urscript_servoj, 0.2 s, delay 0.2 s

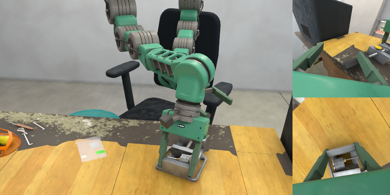R joints 22 54 28 18 17 -104 80, 658 -571 23, 13 -34 -93, -94 -34 0, 72. L joints -56 23 35 37 -58 -59 -99, 577 -291 60, 98 -12 -15, -14 -98 -17, 104. Torso joints 273. Base. Camera 1013 -986 496, -67 59 -45, 66 75 0
servoj([0.3810, 0.9499, 0.4878, 0.3097, 0.2958, -1.8100, 1.3921]) # right
rq_move(79) # right
servoj([-0.9733, 0.4099, 0.6122, 0.6477, -1.0147, -1.0380, -1.7225]) # left
rq_move(1) # left
set_torso([0.273])
set_base([0.000, 0.000, 0.0000])

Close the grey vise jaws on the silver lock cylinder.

servoj([0.3858, 0.8895, 0.5130, 0.3213, 0.3020, -1.8082, 1.4135]) # right
rq_move(105) # right
servoj([-0.8715, 0.5031, 0.5388, 0.5720, -1.0603, -0.9018, -1.7537]) # left
rq_move(0) # left
set_torso([0.272])
set_base([0.000, 0.000, -0.0005])
